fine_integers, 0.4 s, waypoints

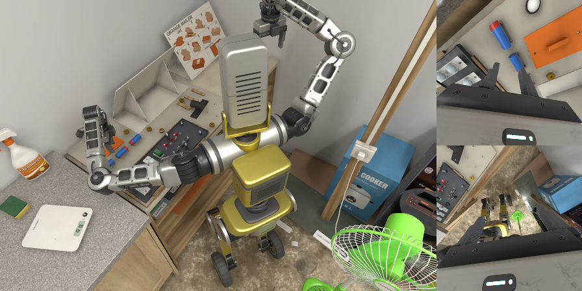R 316 -250 438, 0 0 -100, 0 -100 0, 110. L 438 455 111, 0 -2 -100, 97 -25 0, 42. Base. Camera -504 320 1088, 58 -23 -78, -43 -90 -6
31625,-24991,43827,-31412,0,-13,11000,43808,45528,11106,24693,19212,-177,4167,0,0,0

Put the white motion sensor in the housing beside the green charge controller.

31646,-24991,43818,-31415,0,-3,11000,48661,56402,8839,19273,24771,35,4167,0,-2,0
